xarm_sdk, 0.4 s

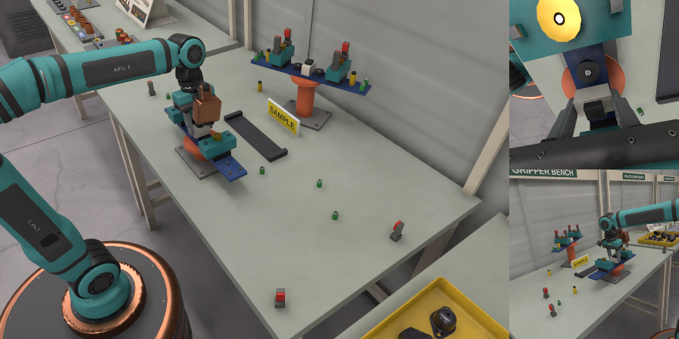R 476 92 118, 2 -17 -99, 99 14 0, 49. Base. Camera 221 -806 787, 32 67 -67, 90 -44 0
arm.set_servo_cartesian([476.1, 91.5, 117.7, -179.9, 9.9, 98.3])
arm.set_gripper_position(379)
base.move(0.0, 0.0, 0.0)

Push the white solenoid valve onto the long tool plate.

arm.set_servo_cartesian([475.7, 91.1, 106.3, -179.9, 9.9, 98.3])
arm.set_gripper_position(303)
